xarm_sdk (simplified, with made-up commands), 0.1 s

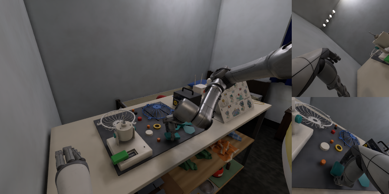R 490 -199 42, -1 0 -100, 79 -61 -1, 26, tips 14 20 134, 16 76 135, 7 49 67, -11 46 60. L 543 255 157, 81 -3 -59, -56 29 -78, 104, tips 9 10 133, 25 -112 135, 7 -113 135, -11 -113 131. Base. Camera 210 315 507, 60 -70 -39, -76 -65 -1
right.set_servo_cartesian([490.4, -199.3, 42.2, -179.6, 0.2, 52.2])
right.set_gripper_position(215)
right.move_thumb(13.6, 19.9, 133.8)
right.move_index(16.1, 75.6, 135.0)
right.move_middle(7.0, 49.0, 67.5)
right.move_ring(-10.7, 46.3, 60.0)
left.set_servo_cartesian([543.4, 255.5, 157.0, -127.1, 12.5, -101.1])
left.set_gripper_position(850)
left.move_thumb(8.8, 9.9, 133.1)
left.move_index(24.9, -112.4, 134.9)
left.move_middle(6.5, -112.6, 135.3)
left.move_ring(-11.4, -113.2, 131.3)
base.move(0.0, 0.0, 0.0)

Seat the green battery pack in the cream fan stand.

right.set_servo_cartesian([490.4, -200.4, 28.4, -179.8, 0.1, 52.2])
right.set_gripper_position(94)
right.move_thumb(17.1, 46.5, 127.3)
right.move_index(19.7, 51.4, 127.6)
right.move_middle(7.0, 48.2, 68.1)
right.move_ring(-10.6, 45.6, 60.2)
left.set_servo_cartesian([543.6, 255.8, 156.9, -127.1, 12.5, -101.1])
left.move_middle(6.5, -112.5, 135.3)
base.move(0.1, 0.0, 0.0)
